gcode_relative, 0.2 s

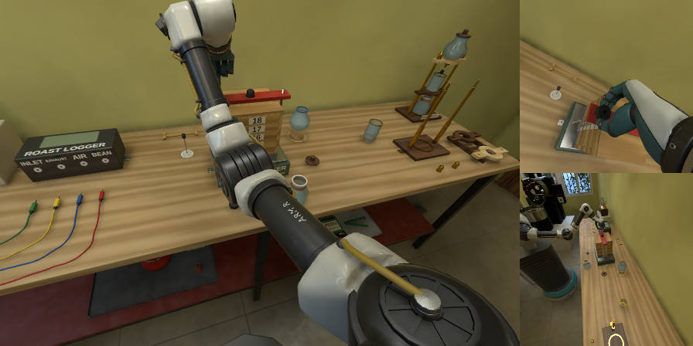R 646 -405 309, 0 0 -100, 82 -57 0, 24, tips 15 26 124, 24 65 125, 6 64 125, -10 43 56, -22 42 51. Base. Head -42 40. Camera 99 -61 602, 51 -51 -69, -67 -74 6

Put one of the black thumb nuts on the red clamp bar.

G91 G1 X1.7 Y-1.4 Z0.1 A0.0 B0.0 C0.0 S8.5
